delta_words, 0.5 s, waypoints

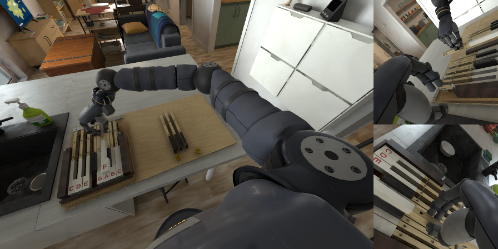R -338 448 316, -3 100 -1, -92 -3 -39, 7, tips 14 36 124, 23 58 125, 6 57 125, -10 43 55, -22 42 50. L -577 366 106, 25 90 35, -52 43 -73, 27, tips 15 -26 124, 24 -68 125, 6 -68 125, -10 -40 66, -21 -39 60. Base. Camera 1497, 0 79 62, 100 0 0

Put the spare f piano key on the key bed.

R left 70 down 20 near 25 cw 1 close 7t502512496i499496499m499493497r500499500l501500500 L near 1 tipaway 0t500500500i500500500m500500500r500500500l500500500 B500500500
